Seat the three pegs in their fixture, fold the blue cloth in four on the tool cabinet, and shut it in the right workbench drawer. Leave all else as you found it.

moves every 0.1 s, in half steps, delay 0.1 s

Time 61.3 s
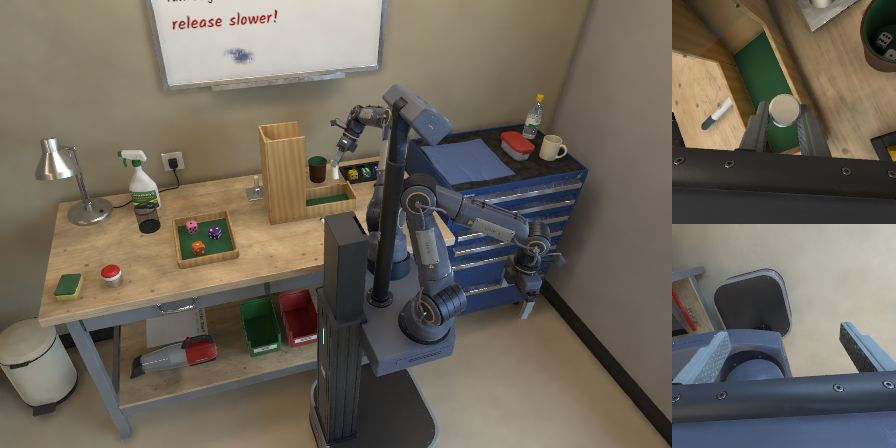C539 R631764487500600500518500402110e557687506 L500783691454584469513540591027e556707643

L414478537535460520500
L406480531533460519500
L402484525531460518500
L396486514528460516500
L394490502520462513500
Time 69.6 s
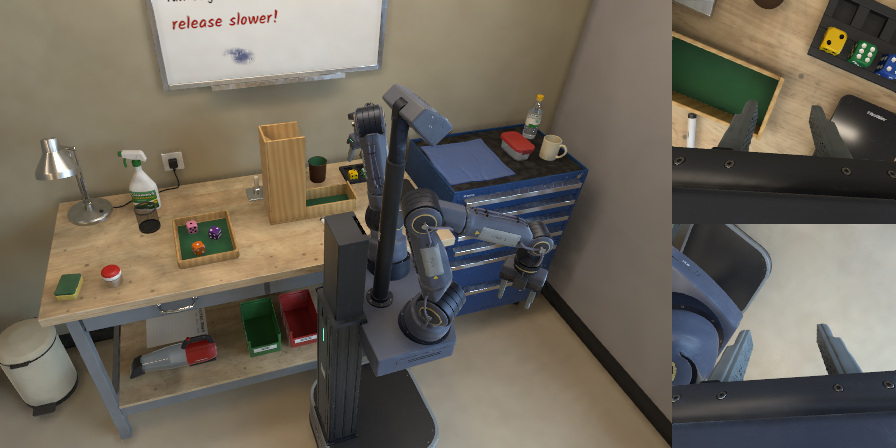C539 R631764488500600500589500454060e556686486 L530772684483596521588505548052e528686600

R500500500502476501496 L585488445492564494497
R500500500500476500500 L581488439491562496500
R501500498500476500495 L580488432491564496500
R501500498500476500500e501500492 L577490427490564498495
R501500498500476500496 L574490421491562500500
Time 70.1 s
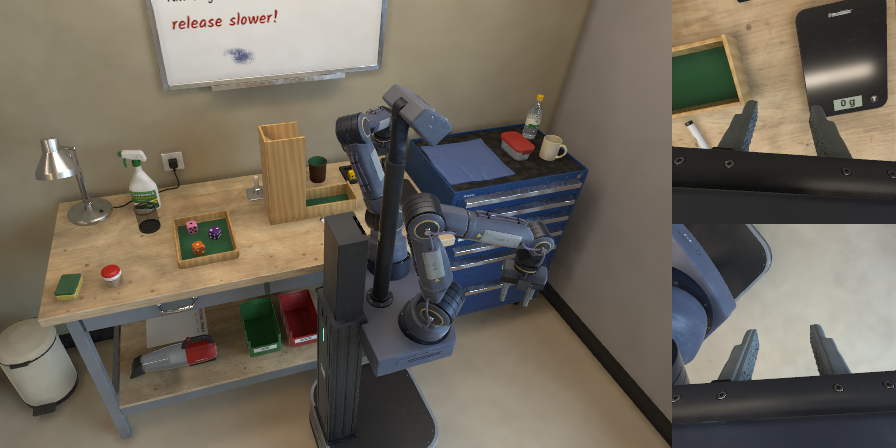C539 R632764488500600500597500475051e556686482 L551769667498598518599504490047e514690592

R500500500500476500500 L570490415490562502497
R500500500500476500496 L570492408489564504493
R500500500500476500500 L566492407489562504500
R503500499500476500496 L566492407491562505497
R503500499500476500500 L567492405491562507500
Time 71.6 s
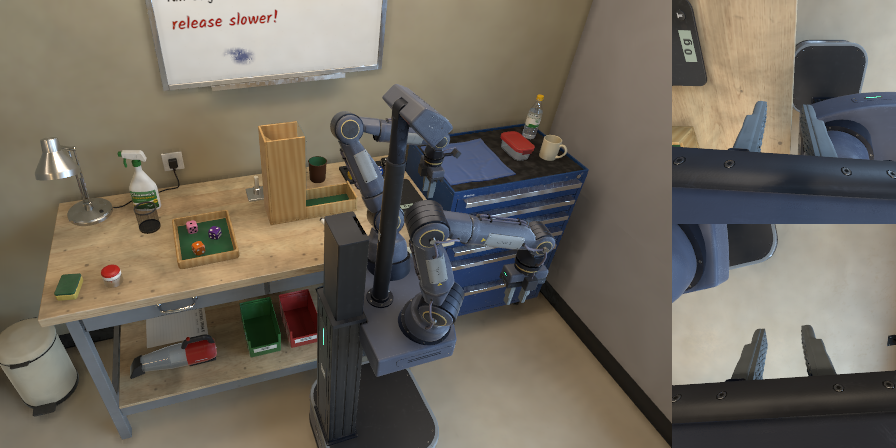C539 R632764488500600500598500521031e557686476 L588764616500600501523501403034e512693603

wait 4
L497502501
hold
hold
hold
B503499502
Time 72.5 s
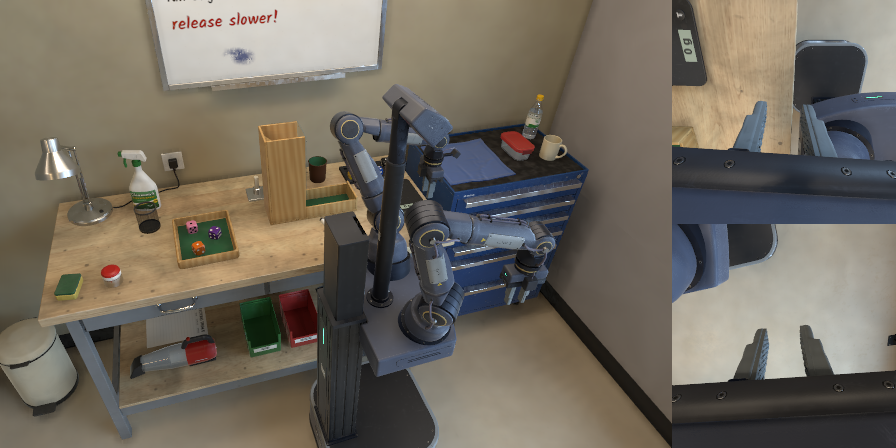C539 R632764488500600500598500521031e557686476 L588765616500600500523500403034e512693603

B512495507
B526490515
B539485523
B548482528
B555479532
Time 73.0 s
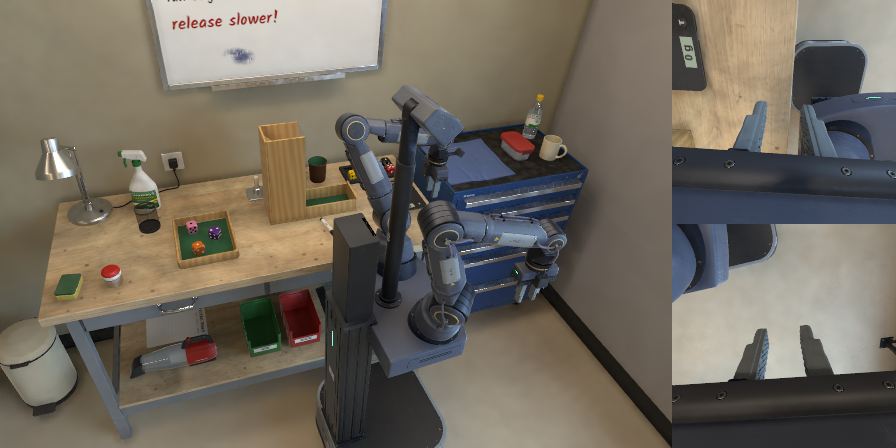C539 R647764492500600500597500525031e577686476 L597765618500600500528500404034e524693601

B559478534
B559479535
B553481532
B545483527
B534487520
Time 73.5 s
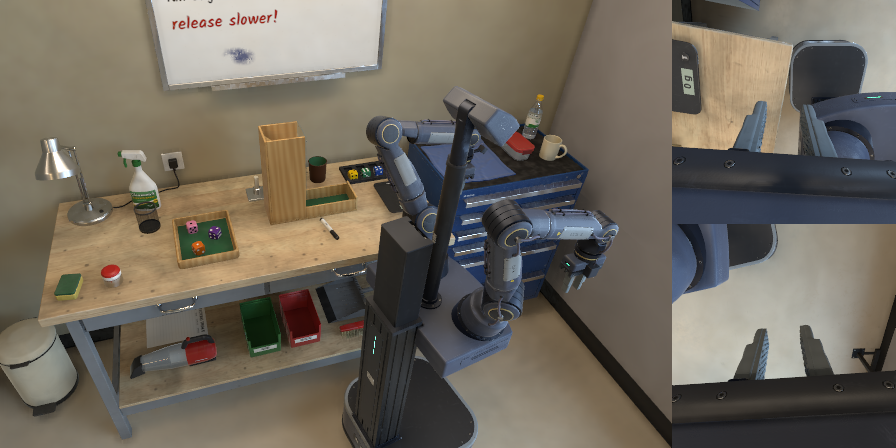C539 R683765504499600499593501537031e614686480 L618765623500600500540501408034e546693597

B522491513
L496498499 B510496506
B505498506
B506496511
B512492520
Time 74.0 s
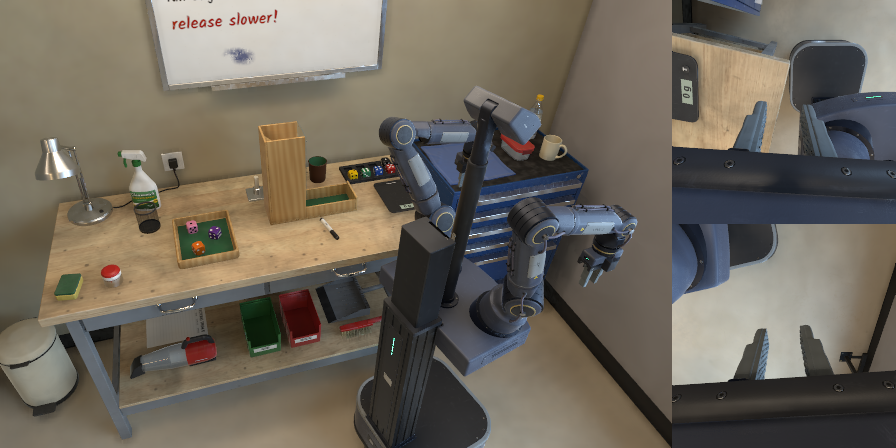C539 R692764508500600500591500541031e623686481 L622764625500600501543500410034e552693596

B517490527
B522487535
B526485542
B531482551
B534481555
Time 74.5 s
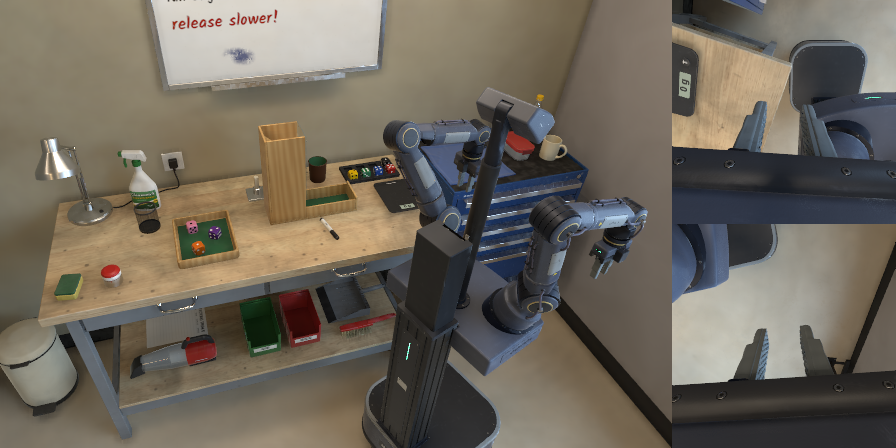C539 R708764520500600500586500552031e644686485 L624764627500600501554500416034e558693589

B539478562
B542477567
B546475573
B548474576
B550473580
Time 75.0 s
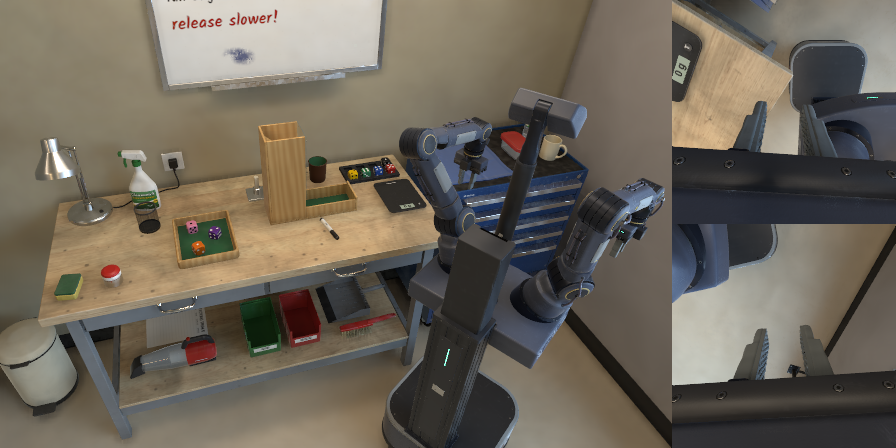C539 R733764548500600500571500571031e681686499 L626765631500600500573500432034e571693578

B553472584
B553472584
B554471586
B554471585
B554471585
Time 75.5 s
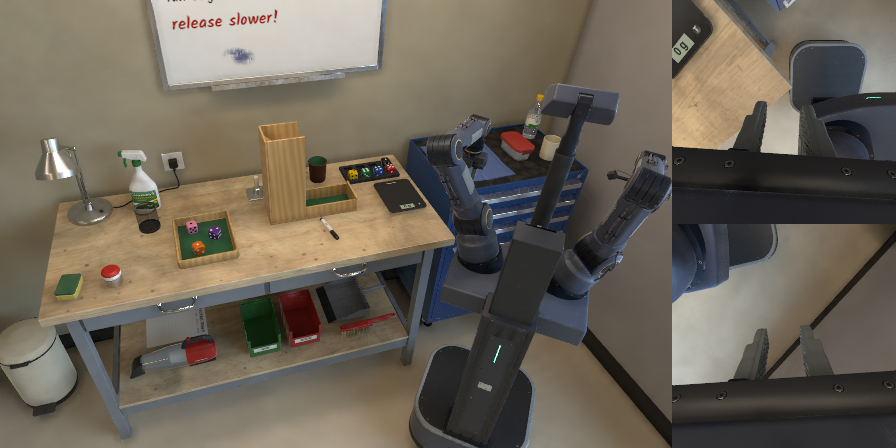C539 R754764591500600500545500589031e720686529 L626765638500600500590500457034e591693570

B553472583
B551473581
B551473580
B547475574
B544476571
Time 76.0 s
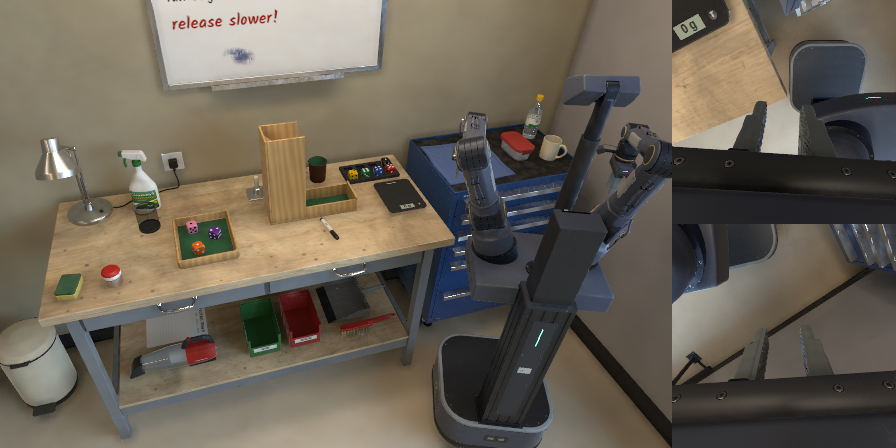C539 R761764637500600500517500599031e746686568 L625765644500600500599500486034e611693569

B540477565
B539478562
B534481554
B530483549
R499498498 B525485541
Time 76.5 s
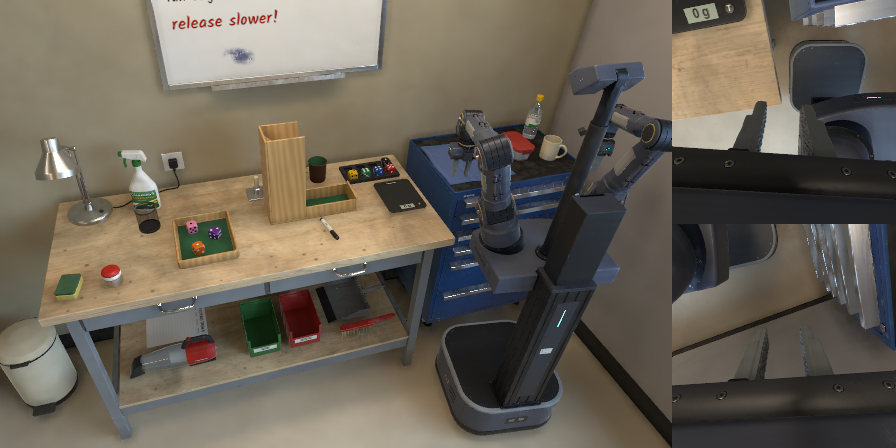C539 R756765673500600499494501600031e758686599 L623765648499600500600501509034e626693571

B521488534
B517490527
B511493518
B506496510
hold
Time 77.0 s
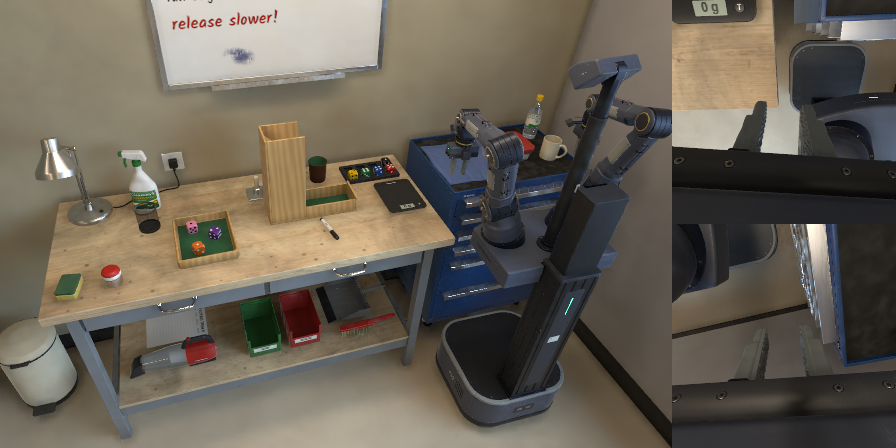C539 R752764688500600499484501599031e760686613 L622765650500600500598500519034e631693573

hold
hold
hold
hold
R490512505498496506500 L503506510500512500500
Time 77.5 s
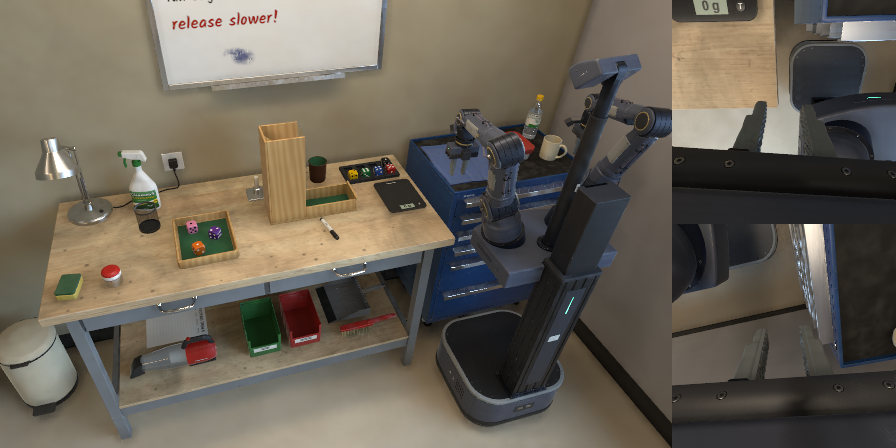C539 R752764688500600500484500599031e760686613 L621765650500600500598500519034e631693573

R477526510495494513500 L506514524500526500500
R465540519491490522500 L509524538500540500500
R457546524492486527500 L510528547500550500500
R454550525491486529500 L509530549500554500500
R452550524491486529500 L509530549500554500500
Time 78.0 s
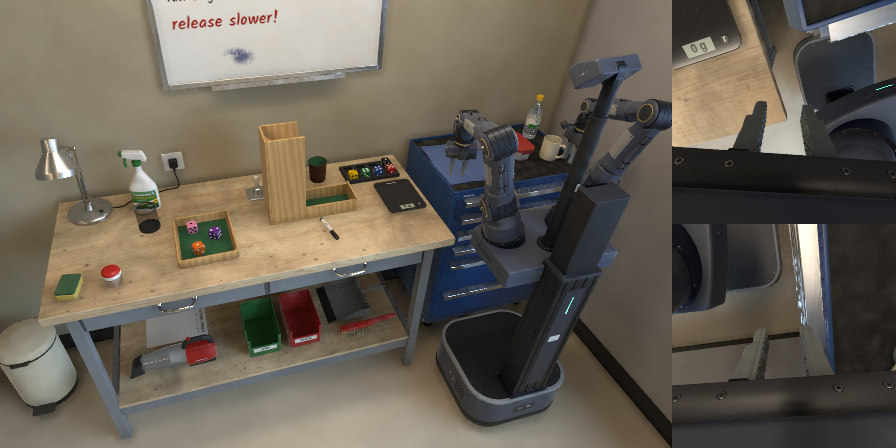C539 R742775692482598492474503596031e769685628 L623771659500600500598500482034e627689585

R450548524492486527500 L512532547500554500500
R450544524493486523500 L512530547500554500500
R450542526498486516500 L510530547502554501500
R446538529500486511500 L509530549502554501500
R445532531502486505500 L510530547500554500500
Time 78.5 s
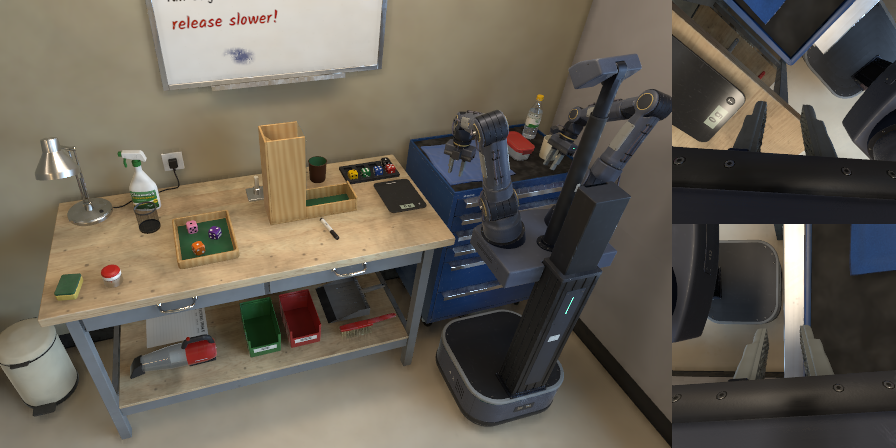C539 R729787700466593483461502592031e779689652 L626779672500600500578500437034e624687602

R444528530505486498500 L510530547500554500500
R443524532510486491500 L510530547501554498500
R443518532512488485500 L510530547501554498500
R444512534514488480500 L510530547502554501500
R443510536516488476500 L510530547502552501500
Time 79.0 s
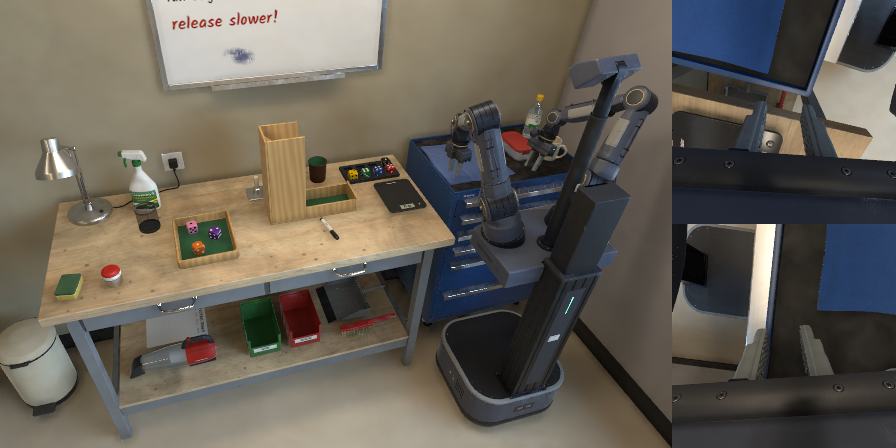C539 R713793709478597487449500586031e777696673 L629788686500600500537500407034e623688619

R444508534518488475500 L511530545500552500500
R447508533518488475500 L511528545500552500500
R455506528515490478500 L507524537502544501500
R466504521510494485500 L506518528503532499500
R481500510507496492500 L506508513501518498500
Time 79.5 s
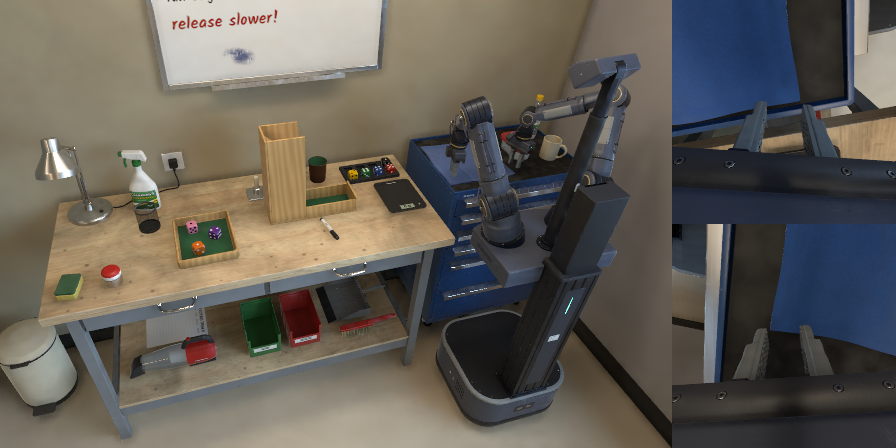C539 R700795718499600498441500581031e762700686 L631795697500600500496500400034e622692633

L503502503500506500500
L501498498
hold
hold
hold
hold
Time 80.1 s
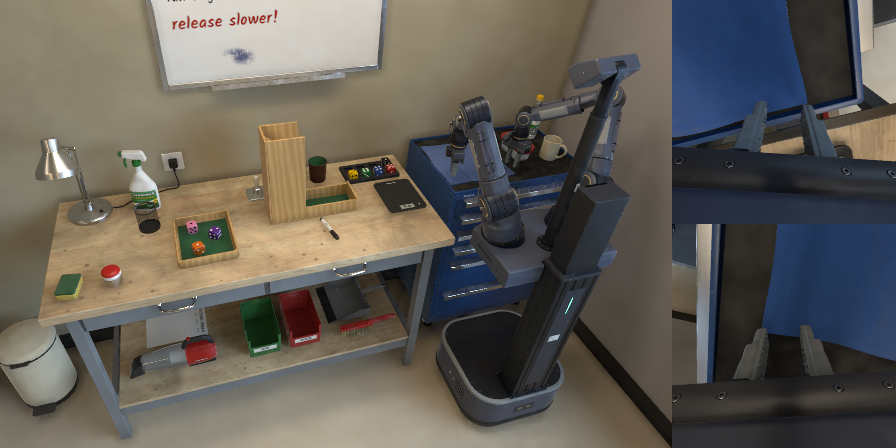C539 R700795718500600500441500581031e761700686 L631795697500600500494500400034e621692634

L501498496
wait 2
L501498498
hold
R501510496 L501510496
R502532494 L503530493
R503546493501500498500 L503544493
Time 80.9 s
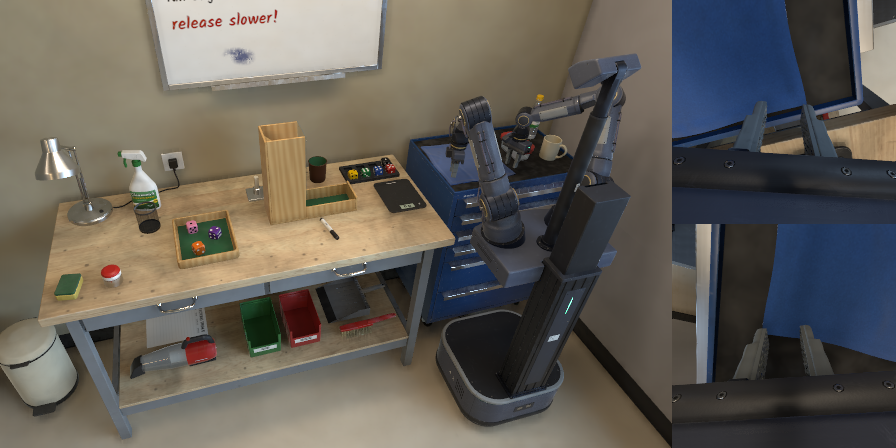C539 R700798718500600500441500581031e761700687 L631798697500600500494500400034e621693635

R501546496 L502546494
R500532496 L501532496
R501514498 L501514496
hold
L501500498502500501497
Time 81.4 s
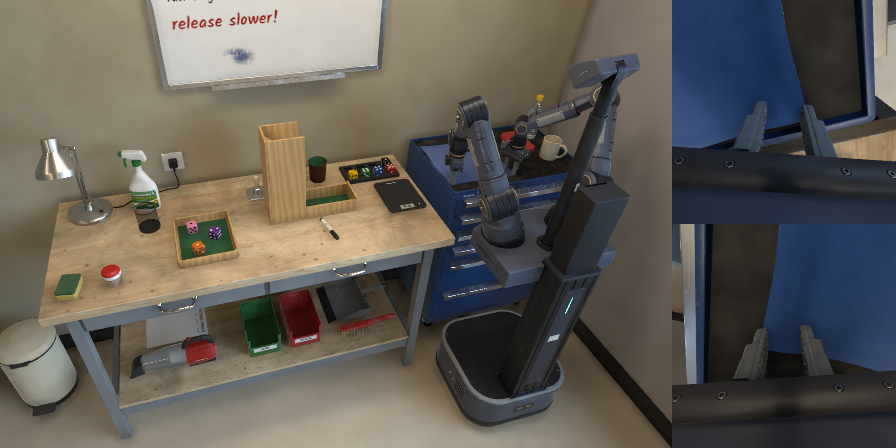C539 R700805717500600500441500581031e759702690 L632805696500600500494500400034e621694638

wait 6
R501502498 L501502498
hold
L501502498
R501504498 L501504498
hold
R500502500498500499490 L502502501500500500490
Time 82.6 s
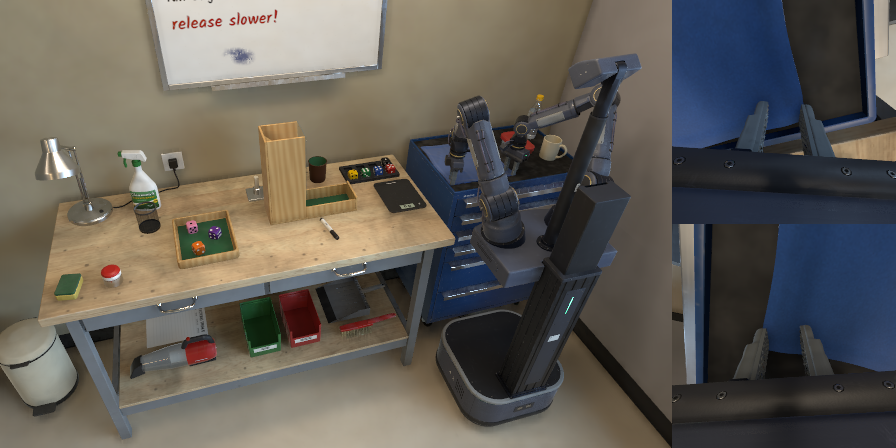C539 R700805717500600501441500581031e759702690 L632805696500600501494501400031e621694639

R497502503 L502504507
R493504508500500500490 L502504511500500500490
R493504508500500500490 L502502511
R495502509500500500490 L501504509498500499490
R495502509500500500493 L502504511500502500490
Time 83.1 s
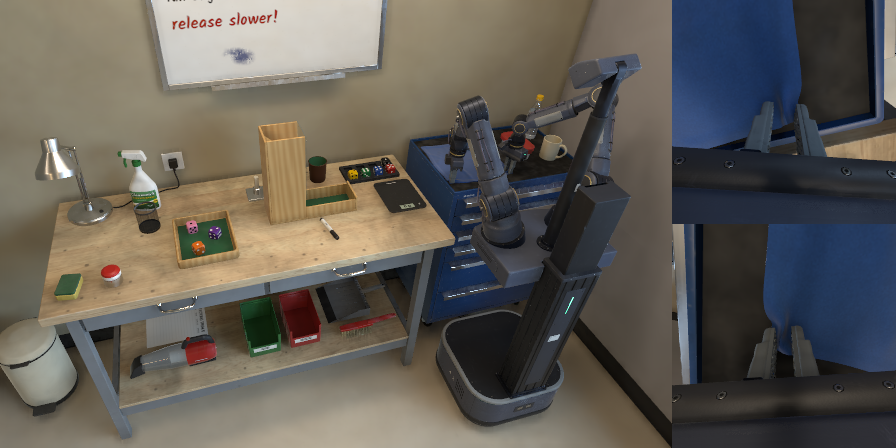C539 R698805719501600500441500581011e758704692 L632805699500600500494500400011e621695641

R495504507500500500494 L501504509500500500494
L500504504500500500494
hold
R500504500
hold
R500504500500500500490 L500504500500500500490
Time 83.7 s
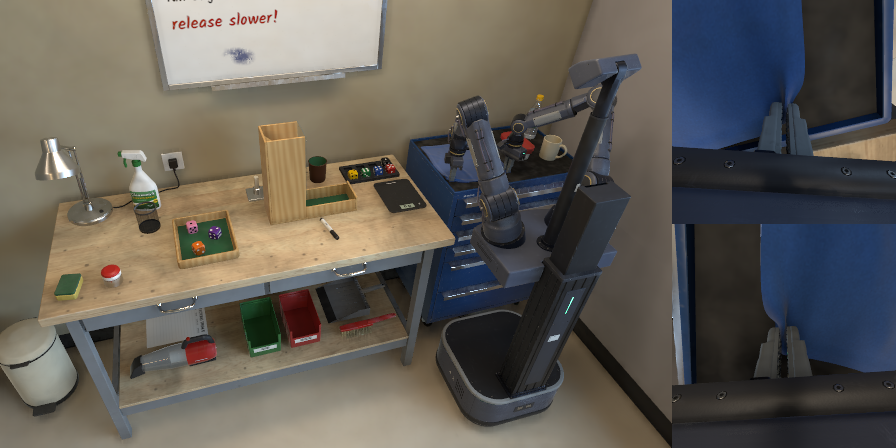C539 R698805720501600500441500581006e757704693 L632805700500600500493500400004e621696642

hold
R499496502499502502500 L500496500501498498500
R499478508500508504500 L497478507503492497500
R497454518500514506500 L495454518504484495500
R494428528499522508500 L492428527503478493500
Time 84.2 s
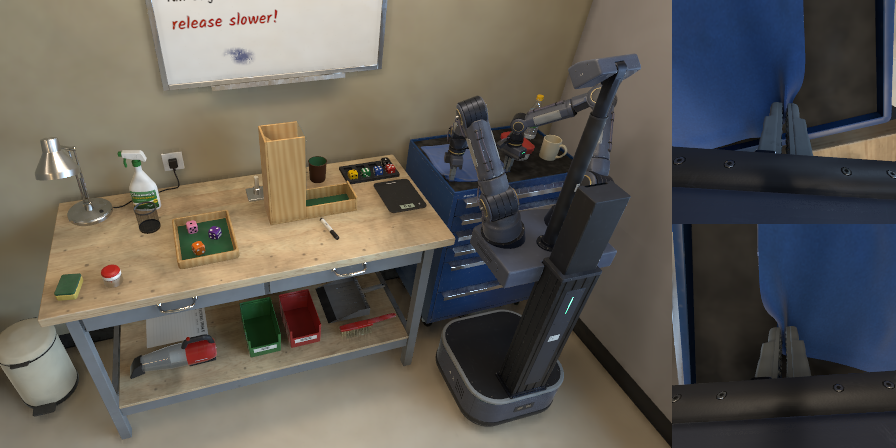C539 R697802722499600500444500583004e759703691 L631802702501600501497501400004e621695639

R490416537499528508500 L488416536503474493500
R488416549500530511500 L486416548505470491500
R486422559500530511500 L485424556505468491500
R484432569498532512500 L481432568504468489500
R480444576498534512500 L477442577504466489500
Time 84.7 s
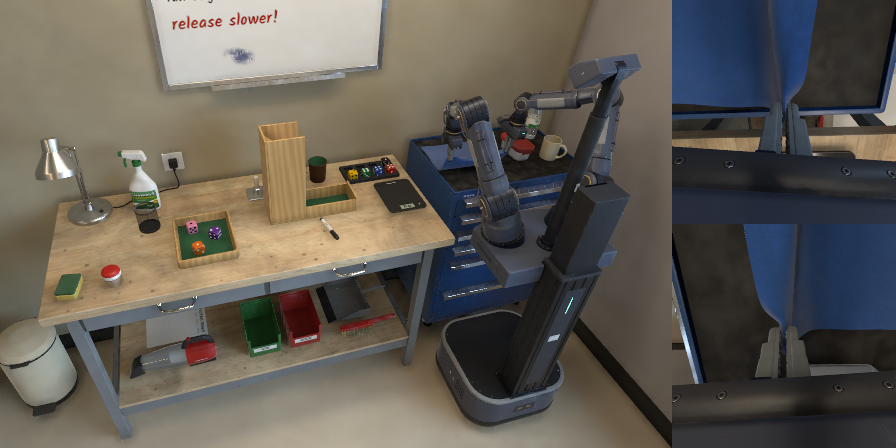C539 R694781735490599500467496594004e759701689 L628782714508599506523504403004e621694639

R479462584499534513500 L474460584506466490500
R476476591499536513500 L474476591506464490500
R476498591499536513500 L474500591506464490500
R478518590499536513500 L472520590507462488500
R479540584501536513500 L473540582509464488500
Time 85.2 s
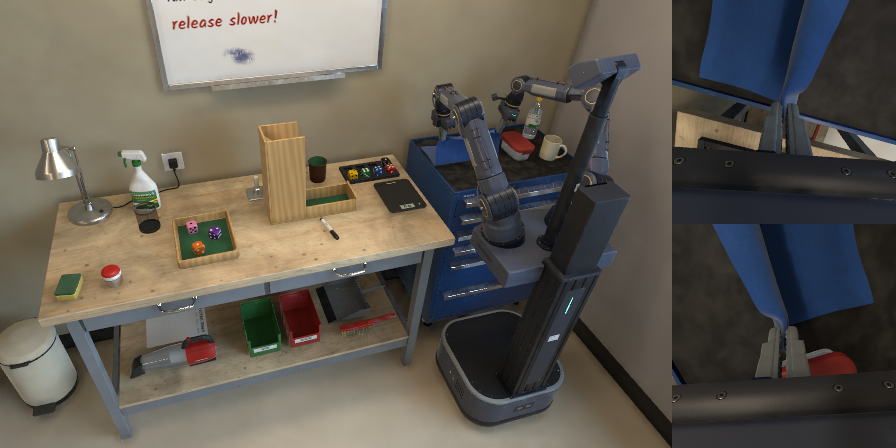C539 R688775758479598503499497600004e752710699 L621775738516598514553504415004e620704654

R481554576502534511500 L478554575508466490500
R484564565500532511500 L480564563505468491500
R488570553500532511500 L484570552505468491500
R492570542501528509500 L487570540505472491500
R495562530501524509500 L489562528507476494500
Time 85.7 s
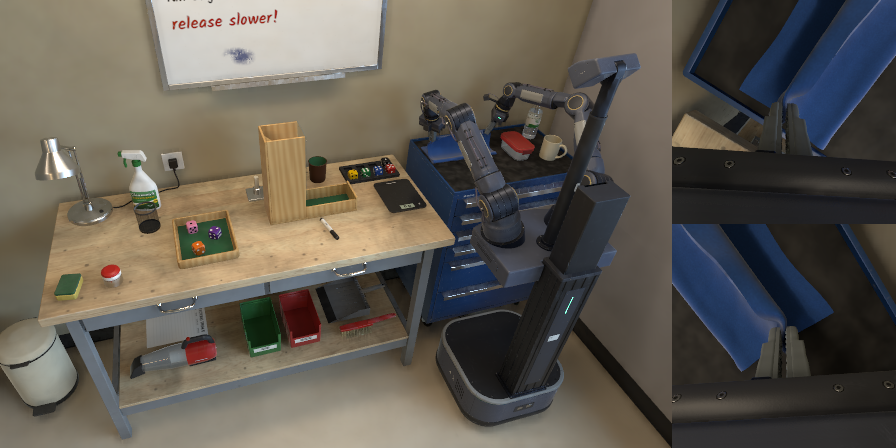C539 R683791776471595510529499596004e746723708 L616791756519595524576501435003e618717667

R497550520502518507500 L491550518504482495500
R500536511500512504532 L494534510503488499532
L497518503502492501500
R504506500
L501498496500500500500
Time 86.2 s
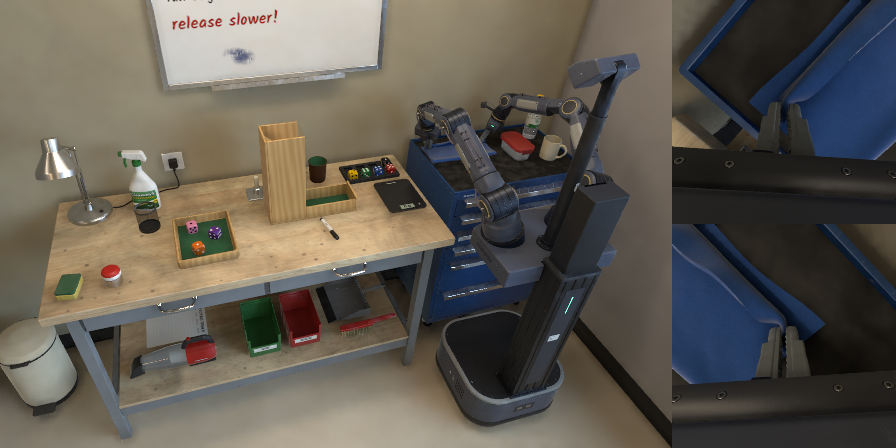C539 R682801781468594513540501592004e745727711 L614801760519594529583500445021e617721670

L501498496
hold
R499498497
hold
hold
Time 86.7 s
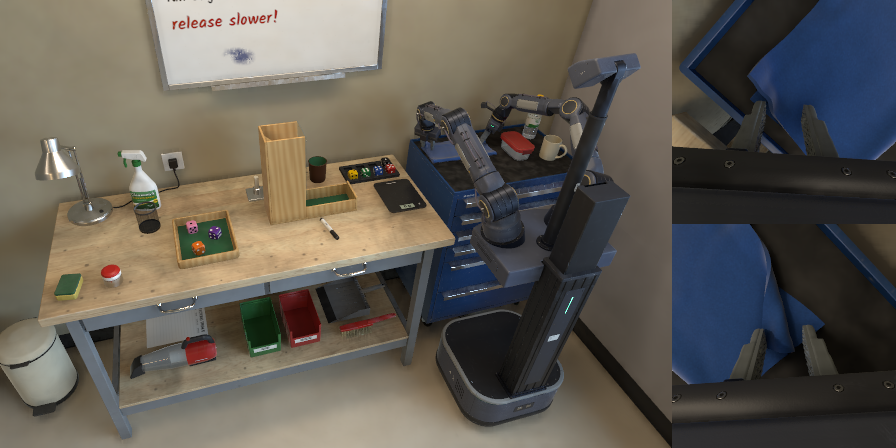C539 R682801781468594513540500592036e745727711 L614801760519594529583500445036e617721670

hold
R502488494 L502480494
R503476493 L502458488
R504464491 L506436472500496500500
R502460490500504500500 L507428453497490501500
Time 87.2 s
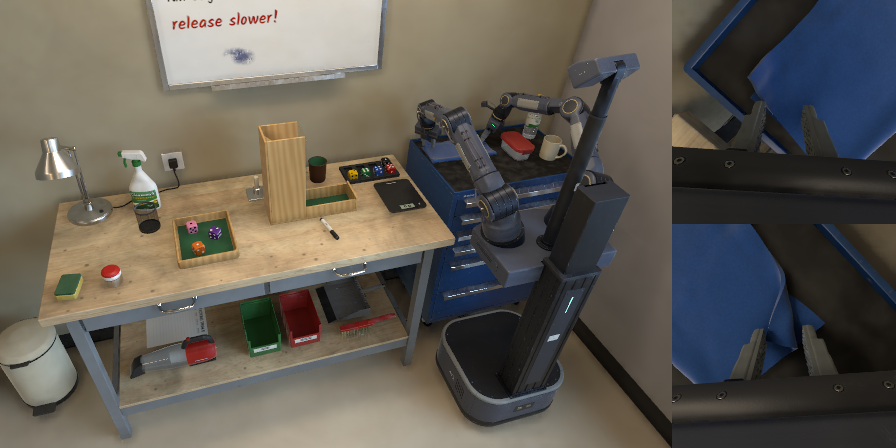C539 R682797780468594513540501592036e746724709 L615794758519594529584500446035e617716666

R504458489500510500500 L507438426494482500500
R505462487499518497500 L508456400491476501500
R505474487499524497500 L507470387489472500500
R504486489499528497500 L506472383487470499500
R505496491497528497500e497492492 L506474383487468501500
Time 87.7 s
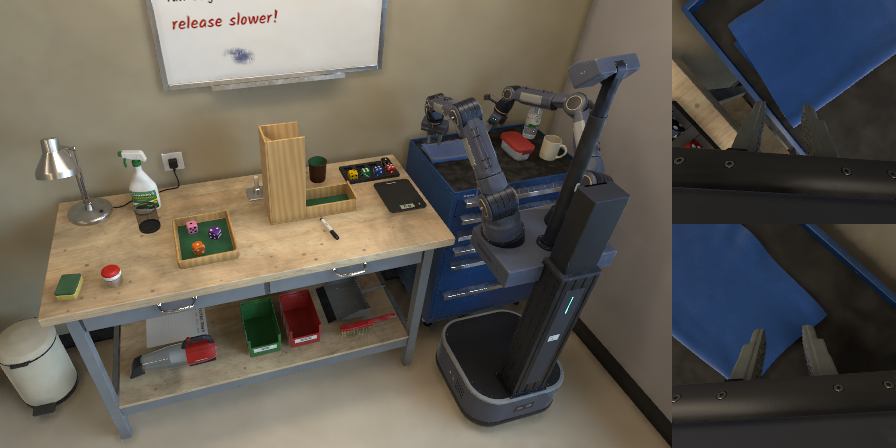C539 R683790778471594517553500585036e745717705 L616783736513596526593497463035e621698645

R505498491496528499503e494492493 L509474381487468501500
R505500491496528499500e490490492 L510474380487468499500
R504500491499528497500e486490491 L509476381487470499500
R504504491499528497500e484492492 L507476381487470501500
R505506491499528497500e484492492 L509476381487468501500
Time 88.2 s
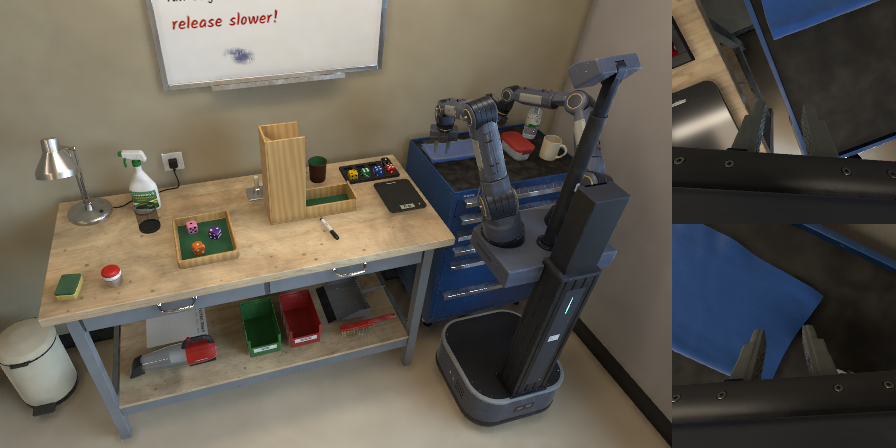C539 R684790776479595521573501568039e743714702 L618776705506598518599495491035e625688619

R505504493499528497500 L508474383487468501500
R504504491497528497500 L509474381487470501500
R504504491496528499500 L509474381487470499500
R505504491498528499503 L509474381487468499500
R505504491499528497500 L510474384487468501500
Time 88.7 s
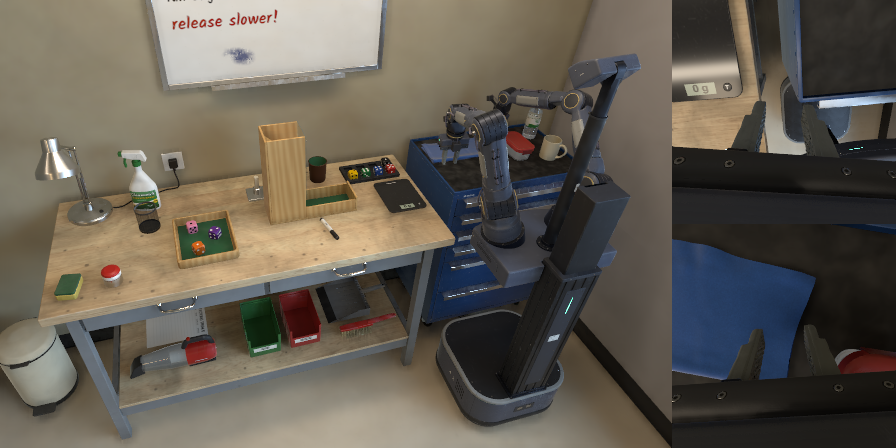C539 R685792774486596524588501547039e739712700 L620770674502600510598496520035e624689591

R505504491497528497500 L510474384487470501500
R504504491499522497500 L508478400489474500500
R505502493498516499500 L507482426491480501500
R503500497500510500500 L504490461
R503500499500504500500
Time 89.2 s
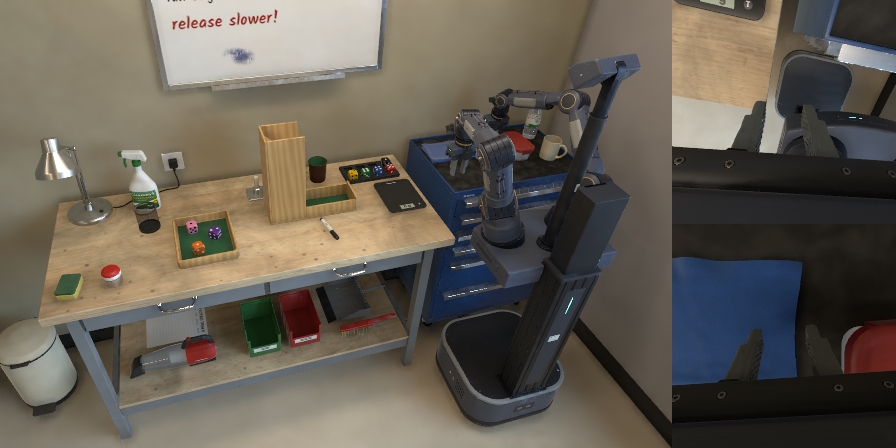C539 R686793772493597524596500528042e735712699 L622765649500600501591500542035e626696571

R501500498 L501498498498500499500
hold
hold
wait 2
L503498499
L504498500
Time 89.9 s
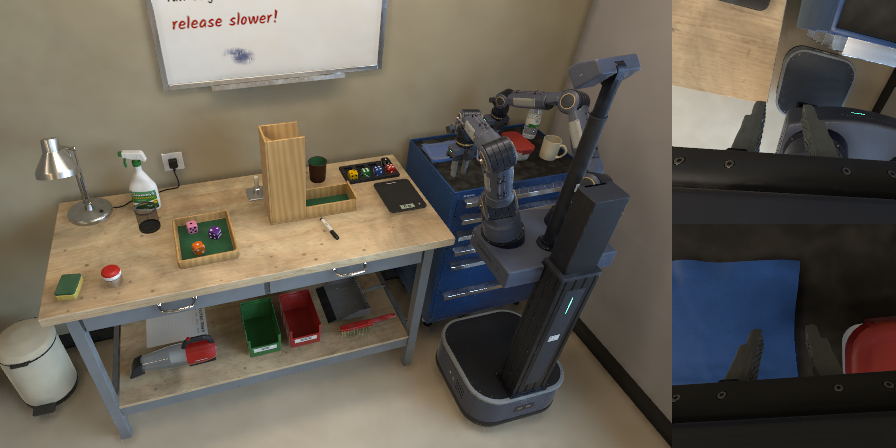C539 R686793772493597524596500528042e735712699 L622765649500600500591500542035e626695571

hold
hold
hold
R501524498
R500548500
R502558501498498499500
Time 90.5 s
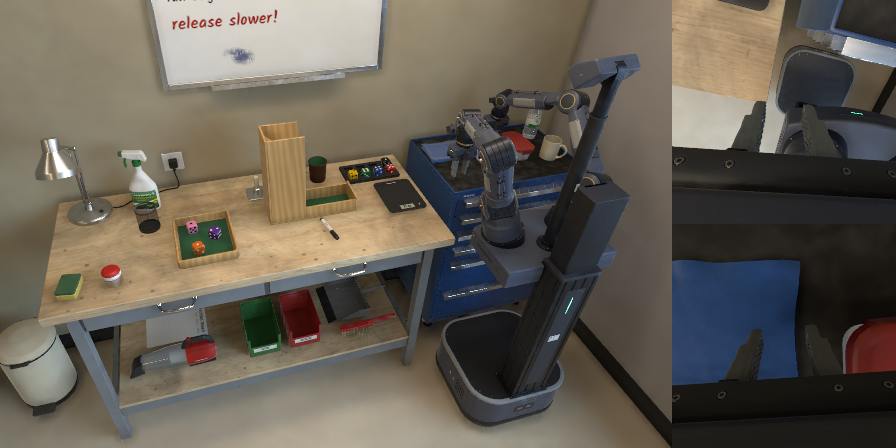C539 R686796772493597524596500528042e734713700 L623764649500600500591500542035e626695571

R502546501
R501528496
hold
hold
R503502499
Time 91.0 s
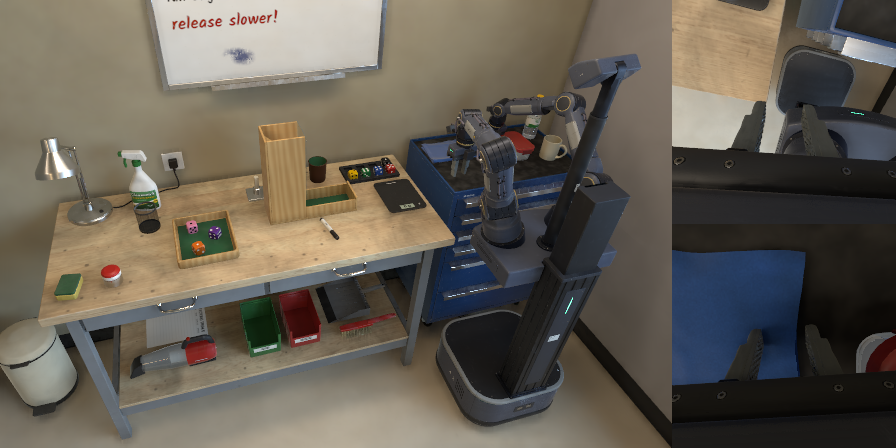C539 R686804772493597524596500529042e734716702 L622765649500600500591500542035e626695571

hold
R503502499
R503504499
hold
R501504498500500500489
R497504497
R493504497500500500479
R489504496
R490504494501500498475
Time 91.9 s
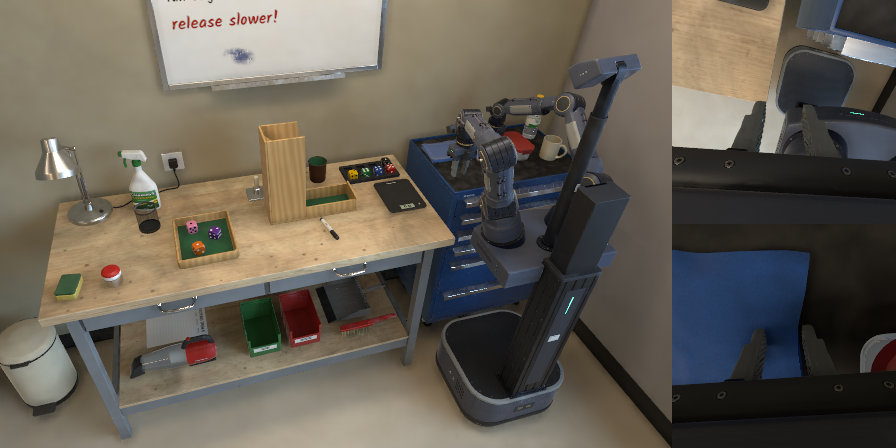C539 R684804772492597523596501529022e733716702 L622765649500600500591500542035e626695571

R491504495
R491506495501500498494
R490506494500500500494
R490506494
hold
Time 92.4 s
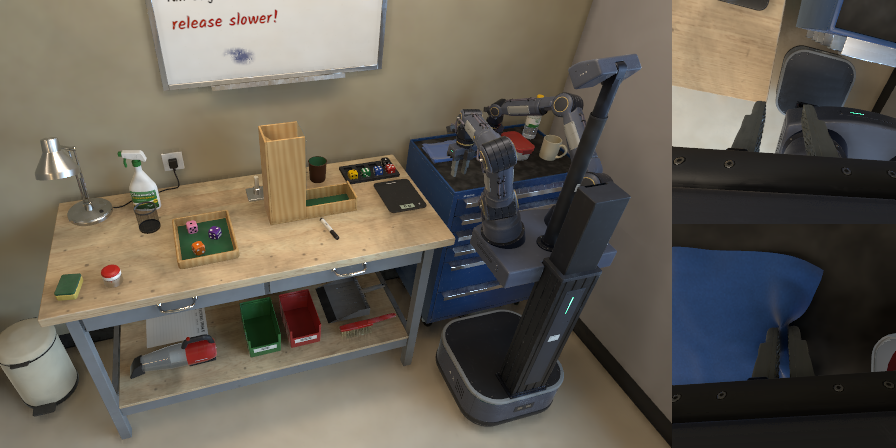C539 R681804772493597524596500529008e731716702 L623764649500600500591500542035e626695571

hold
R500504496
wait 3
R493484495
R486460492500502500500
R474430490502502501500
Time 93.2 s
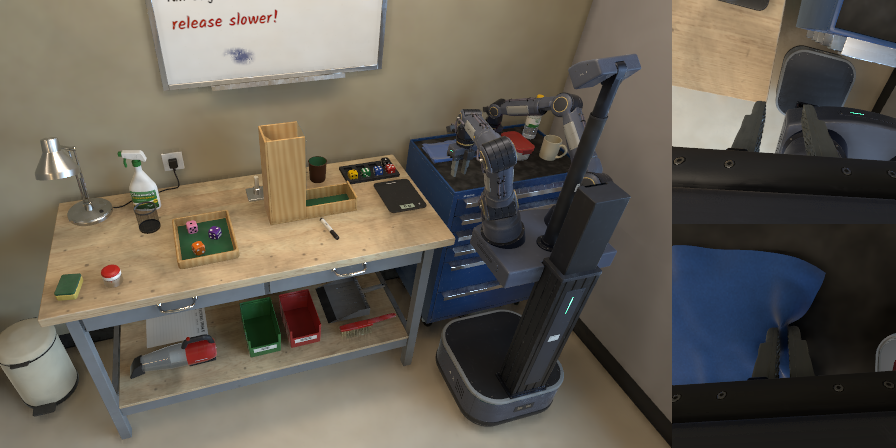C539 R680802771493597524596500529008e730715700 L623765649500600500591500542035e626695571

R466414487504500501500
R456408485506500502500
R449414483506500502500
R440424479506500502500
R432436476506500500500
